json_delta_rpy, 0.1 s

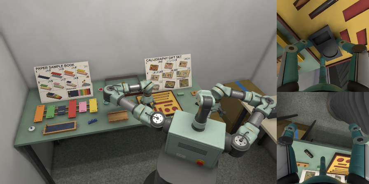R 371 -80 109, 0 0 -100, -32 95 0, 142, tips 0 -82 147, 71 41 147, -71 41 147. L 331 381 34, 0 0 -100, 58 -81 0, 66, tips 0 47 147, 32 -19 146, -32 -19 146. Base. Camera -673 73 1159, 69 26 -67, 37 -93 1

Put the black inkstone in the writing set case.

{"left": {"position": {"x": 0.0, "y": -0.1, "z": -0.4}, "grip": 0.35}}
